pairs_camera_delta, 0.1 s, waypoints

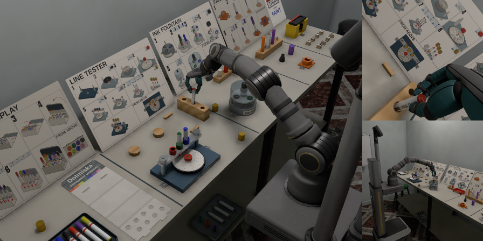R 51 -121 1707, 1 79 62, -87 -30 39, 10, tips 13 27 105, 20 49 105, 5 50 105. Base. Camera 1920, -1 -78 -62

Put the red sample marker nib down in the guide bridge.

position x=+0 y=-33 z=-39 rotation rx=+0.3 ry=-0.1 rz=+0.0 grip=-10 thumb thumb_x=+0 thumb_y=+3 thumb_z=+0 index index_x=+0 index_y=-2 index_z=-1 middle middle_x=+0 middle_y=-1 middle_z=-1 | base forward=+0 left=+1 turn_left=+0.0
